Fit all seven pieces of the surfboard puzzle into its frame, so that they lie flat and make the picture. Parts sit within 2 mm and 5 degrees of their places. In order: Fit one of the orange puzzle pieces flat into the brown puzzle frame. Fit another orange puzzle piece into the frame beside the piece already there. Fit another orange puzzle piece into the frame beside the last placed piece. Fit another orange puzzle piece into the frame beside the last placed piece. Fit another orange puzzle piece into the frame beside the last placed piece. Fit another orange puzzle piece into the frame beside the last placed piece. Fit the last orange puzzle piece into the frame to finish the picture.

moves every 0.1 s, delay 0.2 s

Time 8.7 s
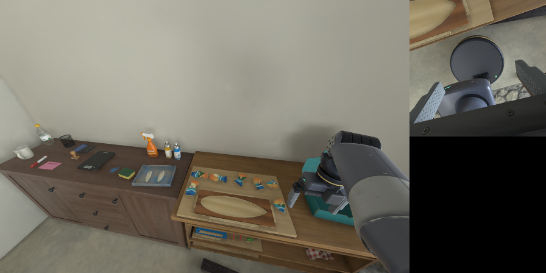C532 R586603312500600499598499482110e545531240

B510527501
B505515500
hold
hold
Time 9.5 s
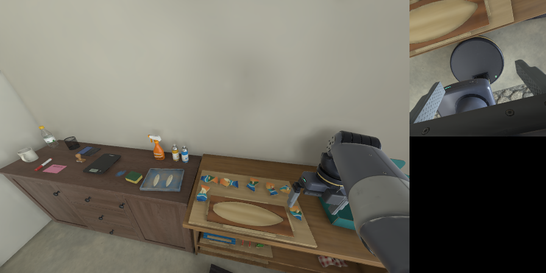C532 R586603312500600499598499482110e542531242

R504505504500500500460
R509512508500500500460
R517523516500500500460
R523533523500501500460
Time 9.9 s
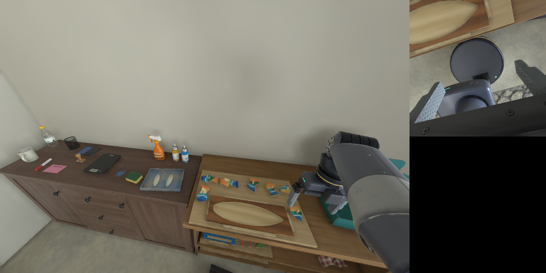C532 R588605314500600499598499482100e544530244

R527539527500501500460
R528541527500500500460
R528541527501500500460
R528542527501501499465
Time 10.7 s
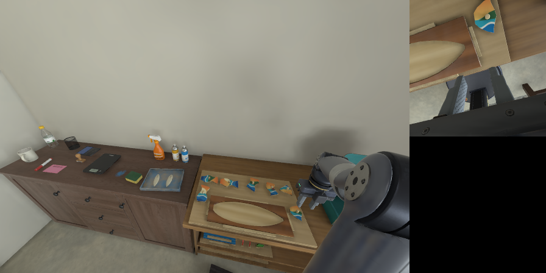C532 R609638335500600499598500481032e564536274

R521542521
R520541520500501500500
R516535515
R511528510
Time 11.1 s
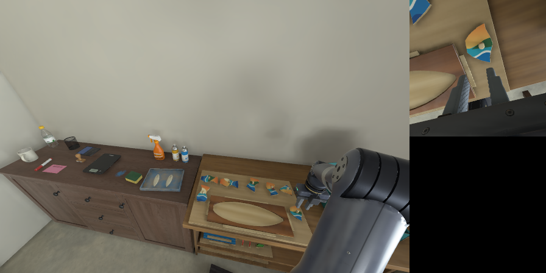C532 R618656345500600499598500481029e577546290

R505517505
R502508502
R500502500
hold
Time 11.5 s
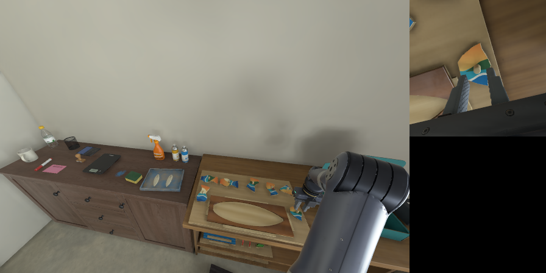C532 R623667349500600499598500480029e584554298

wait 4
R500499499
hold
R500499498
hold
hold
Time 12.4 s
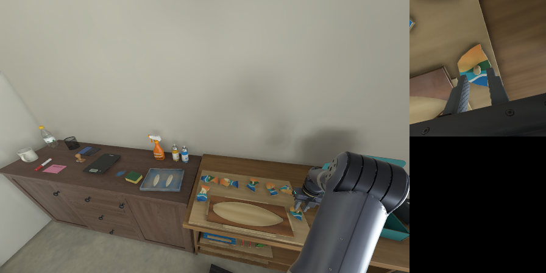C532 R623667349500600499598500480029e584554298

R499506501
R499513502
R499515501
R500511500
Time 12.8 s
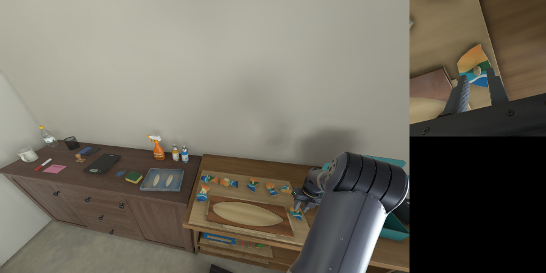C532 R623669349500600499598500480029e584555299

R500507499
R500503499
hold
hold
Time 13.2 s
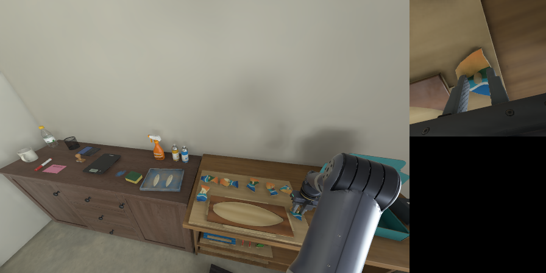C532 R623674350500600499598500480029e585557301

R500500499500500500471
hold
hold
hold
hold
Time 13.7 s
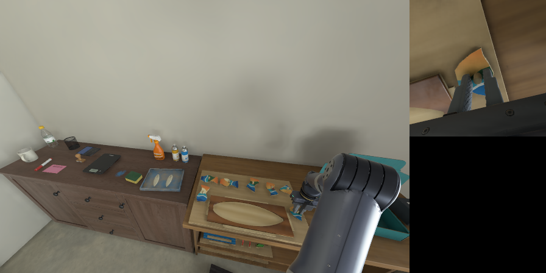C532 R623674349500600499598500480012e586558301

hold
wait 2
R499487499
R498477500
R492476500
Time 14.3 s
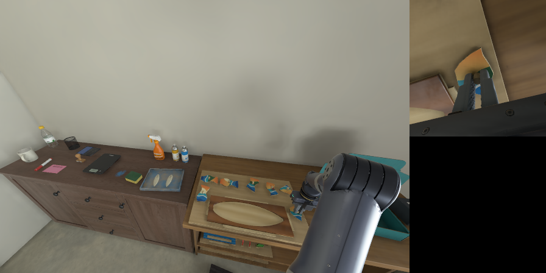C532 R623674349500600499598500480011e586558301

R484482500500499500500
R469488500500498500500
R455494501500498500500
R447497501500497500500
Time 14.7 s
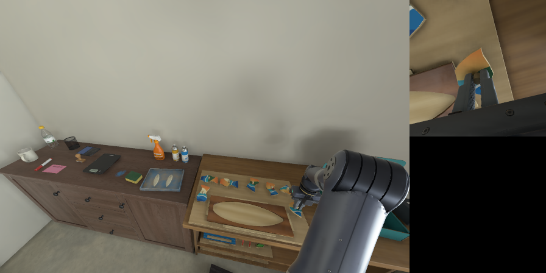C532 R617665350500600499598499481011e581552297

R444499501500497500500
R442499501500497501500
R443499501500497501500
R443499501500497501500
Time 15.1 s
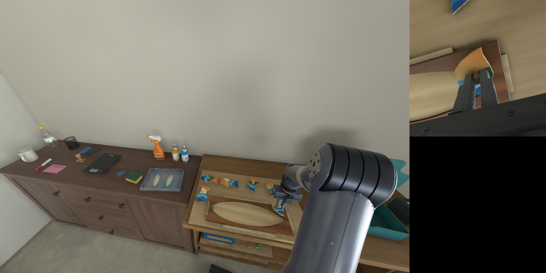C532 R594664350501600499599499485011e570547296

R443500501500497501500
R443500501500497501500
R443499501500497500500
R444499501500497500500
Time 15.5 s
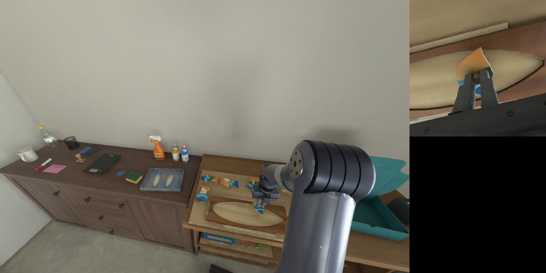C532 R569664351501600499599499490009e558544295

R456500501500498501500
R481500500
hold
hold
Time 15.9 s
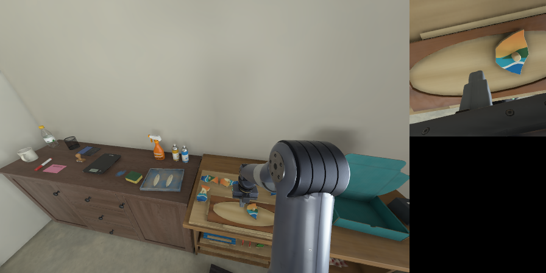C532 R549664351501600499600499493000e548543295

R505499499501500499529
R511498498
R521498498503501498500
R530498498504502497500
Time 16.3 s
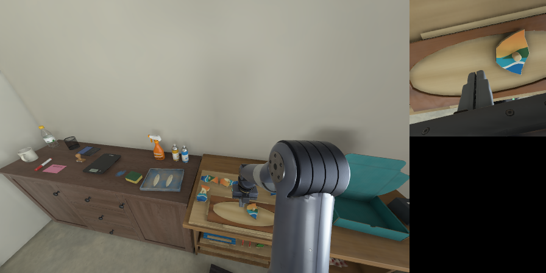C532 R550664351502600500600498493005e548543295

R531498497504502497500
R527499497504502497500
R517500499
R509500499
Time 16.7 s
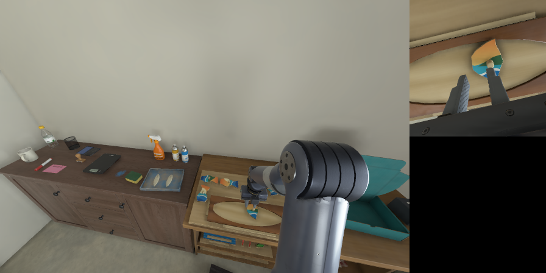C532 R561663351505600505599495491029e551541292

hold
hold
hold
R502509500501500499500
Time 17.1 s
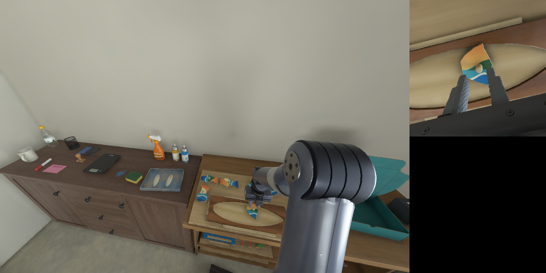C532 R565663351506600506599494490029e553541292

R505518500
R504520500
R502515500
R501510500
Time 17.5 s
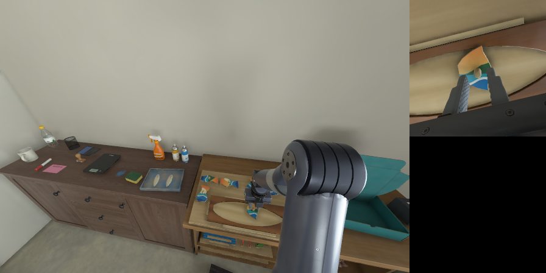C532 R566669351507600507599494490029e554544296

R501505500
hold
hold
R500500499500500500471
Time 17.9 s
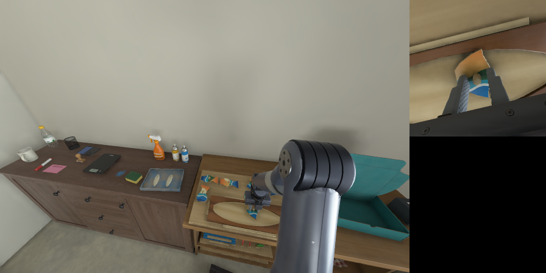C532 R566672351507600507599494490029e555545298

hold
hold
hold
hold
hold
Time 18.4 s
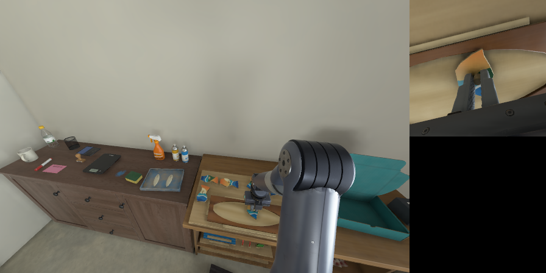C532 R566672351507600507599493490011e555545299

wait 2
R501489499
R500481499
R494480500
R486485500499499500500
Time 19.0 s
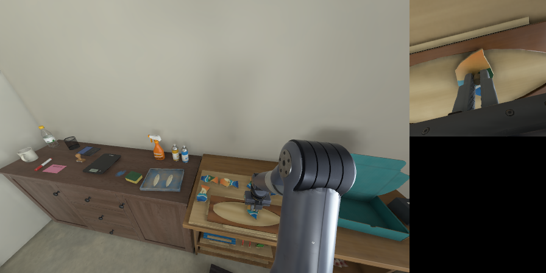C532 R566671351507600507599493490011e554544297

R473491501498497501500
R462495501498497502500
R454497501498496502500
R451499501498496503500
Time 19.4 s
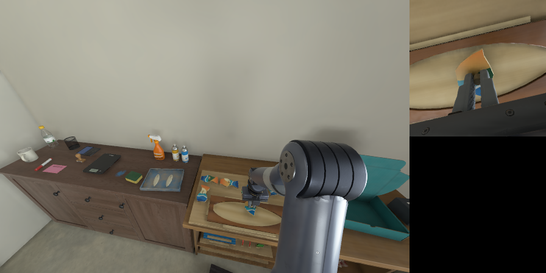C532 R560664351507600506599494492011e551542293

R450500502497496503500
R452501501497496503500
R458504501498496502500
R467508500499497502500
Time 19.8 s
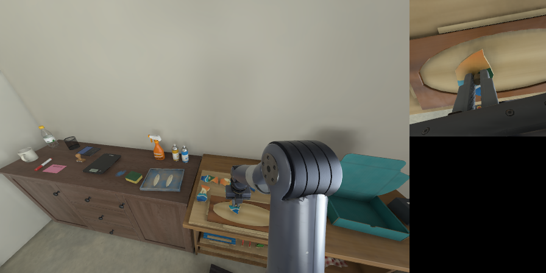C532 R537664352503600502600497498011e540543295

R479512501
R490514500499499501500
R497509499
R499502499500500501500
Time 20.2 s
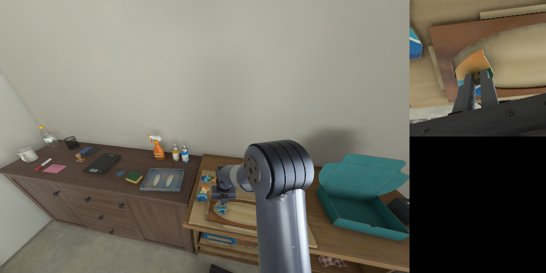C532 R524668353501600500600499502011e535546299

R500499499
hold
hold
hold
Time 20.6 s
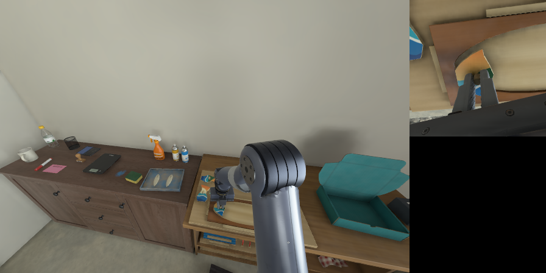C532 R523670352500600499600500502011e535546300

R502500499
hold
hold
R501499500
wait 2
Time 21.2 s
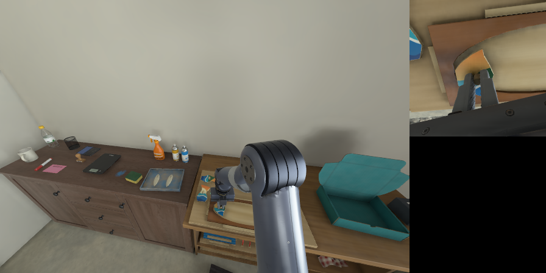C532 R524670353500600499600500502011e535546300

R500500501
R499501502
R499501502
R499501501
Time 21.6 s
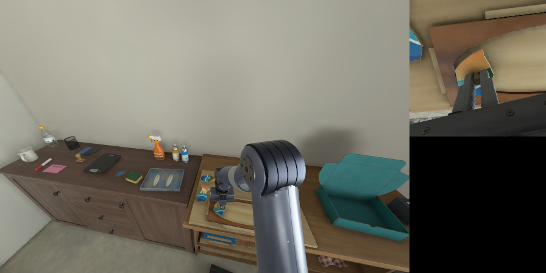C532 R524670353501600499600499502011e535547300

R500503500
R500504500
R500505500
R499505499
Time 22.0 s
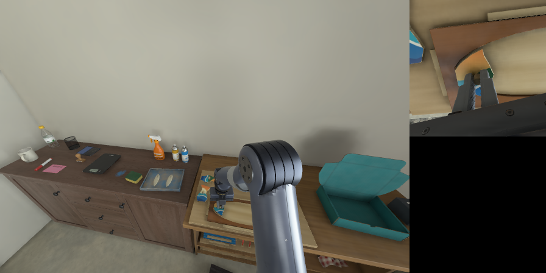C532 R523671354501600499600499502011e535547301

R500503499
hold
hold
R500500499500500500518
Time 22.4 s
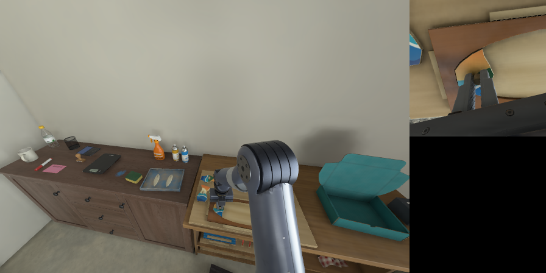C532 R523673354501600499600499502011e534549302

hold
hold
R501499500
hold
hold
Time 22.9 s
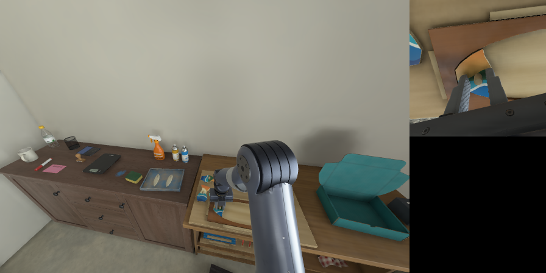C532 R523673354501600499600499502029e534549302

R501494499
R501484499
R503479501
R508481505
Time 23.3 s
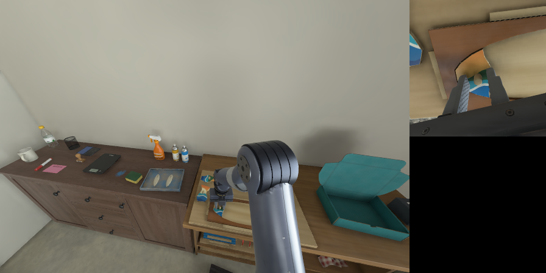C532 R523672354501600499600499502029e535548302

R518487512500501500500
R530492521
R539496527500502500500
R542499529500502500500
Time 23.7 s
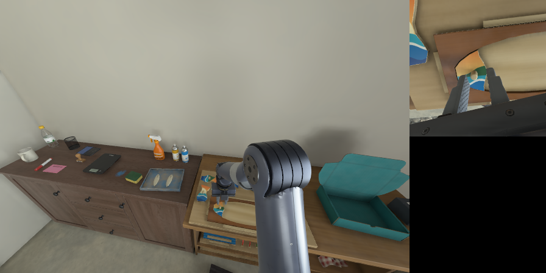C532 R526665357501600500600499502029e537546299

R544500530501502500500
R544500531501502500500
R543499531500502499500
R543500531500503499500
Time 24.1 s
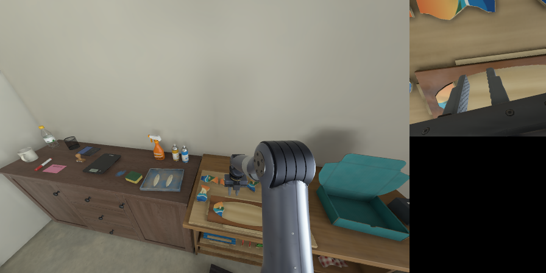C532 R544664370500600500600500499029e545550306

R543500530
R543500530501502500500
R540501528501502500500
R534503523500502500500
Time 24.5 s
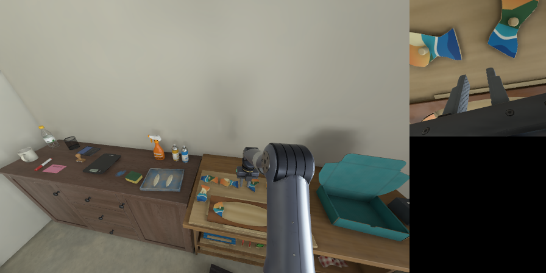C532 R565664385500600499600499495029e557561316

R525505517
R514507509
R506505503501501499500
hold
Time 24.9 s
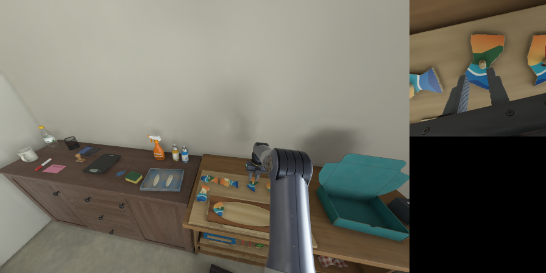C532 R578666395500600499600500493029e562569322

R500500499
hold
hold
R500507498
R500514497
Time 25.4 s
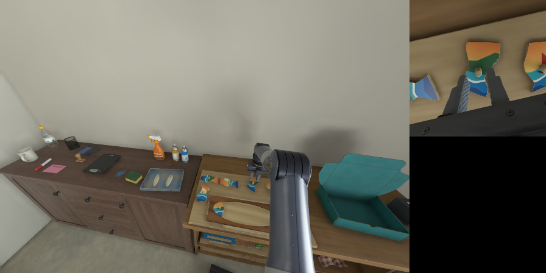C532 R579667395501600500600499492029e562569322

R501515497
R501511499
R500507499
R500504499
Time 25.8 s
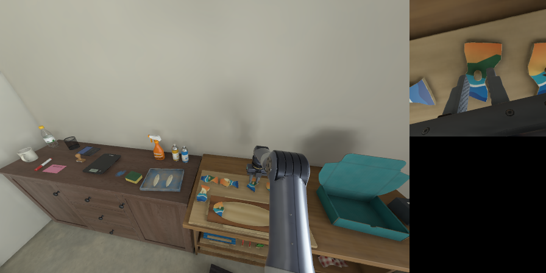C532 R579672395501600500600499492029e563572323

hold
hold
R500499499500500500471
hold
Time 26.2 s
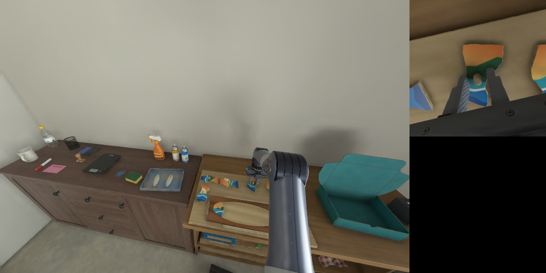C532 R579674395501600500600499492029e563572324

hold
hold
hold
hold
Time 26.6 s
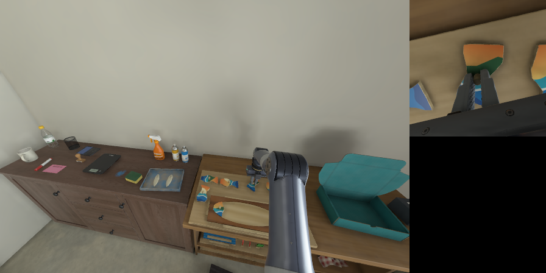C532 R579674395501600500600499492011e563572324

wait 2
R500487499
R499476498
R495475494500498500500
R488481488500496500500
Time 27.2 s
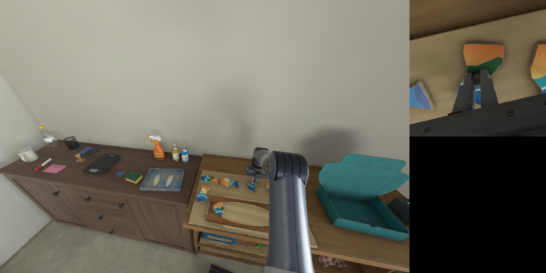C532 R579671395501600500600499492011e563570322

R477488478500493500500
R467493469500490500500
R460496463500489500500
R458498460500488501500
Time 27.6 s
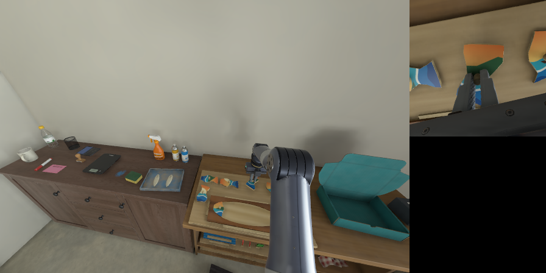C532 R573664390501600500600499498011e559563318

R458499459499488501500
R459499460499488500500
R457500459500487500500
R458501460500488500500
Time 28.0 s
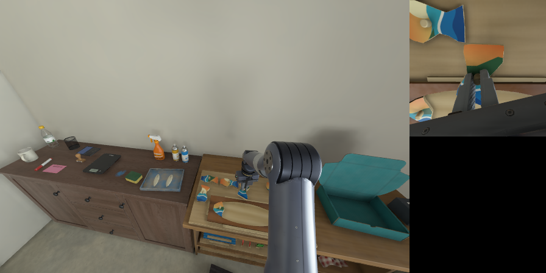C532 R556664373501600500599499516011e551552308

R464503465500490501500
R472507473499492501500
R482512482499494500500
R491514491500497500500
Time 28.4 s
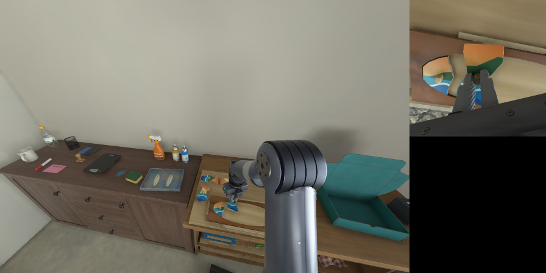C532 R538664357501600500594499533011e543545298

R498509497
hold
hold
R500499499
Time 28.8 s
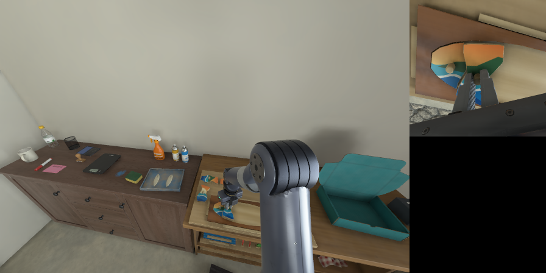C532 R533670352501600500592499538011e540546299

hold
R500501499
R501502500
R501504500
R500505499
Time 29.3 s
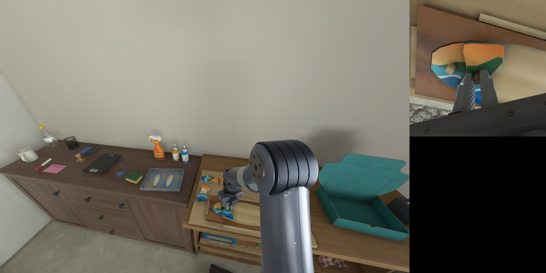C532 R533670352501600500592499538011e540546299

R500506499
R500506499
R500504499
hold
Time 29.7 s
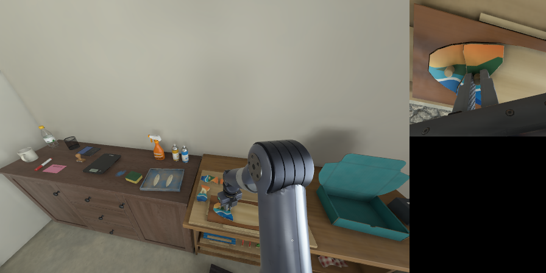C532 R533673352501600500592499538011e540547301

hold
R500500500500500500518
hold
hold
R501499499
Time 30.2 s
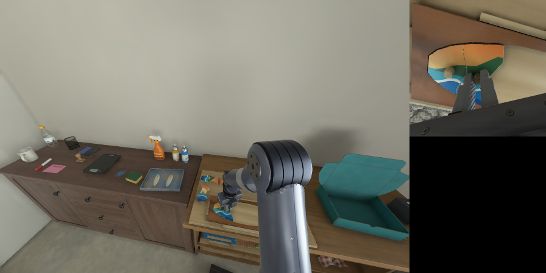C532 R533673352501600500592499538014e539547301

hold
hold
R500494499
R500484499
R499479503500502500500
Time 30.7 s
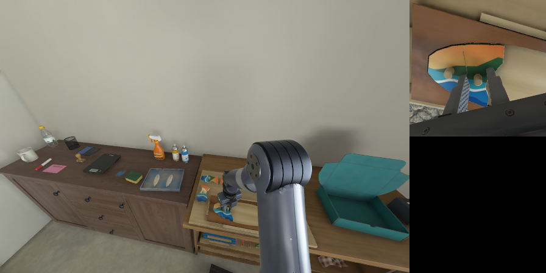C532 R533673352501600500592499538029e539547301

R497481508500505500500
R492487519500510500500
R487492532500517500500
R483497542500523500500
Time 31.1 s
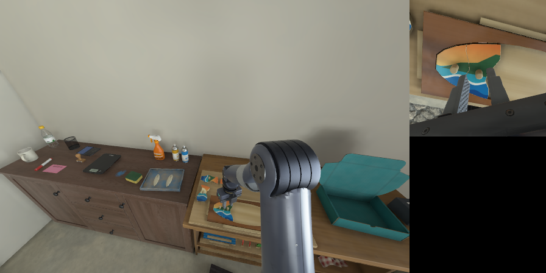C532 R531665355501600500594499533029e539545299

R480499546500525501500
R480500547500525501500
R480500548500526500500
R480500547500526500500
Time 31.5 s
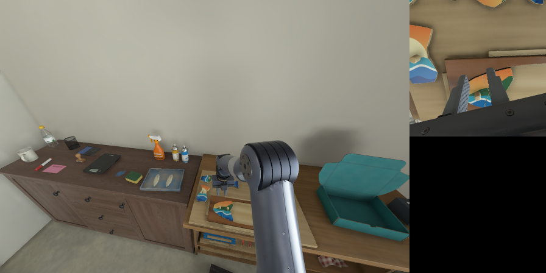C532 R525664370501600499600499505029e536551306

R479499547501526500500
R481501543501524500500
R484503537501521501500
R489505527501515501500
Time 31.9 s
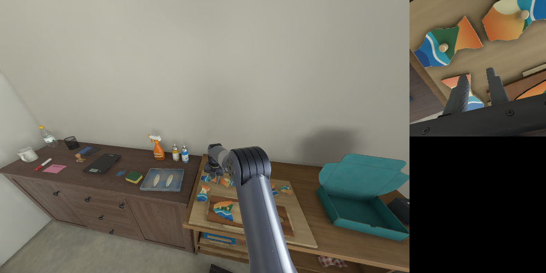C532 R515664391501600499594499465029e531566319

R495506514501508500500
R498505506501504500500
hold
hold
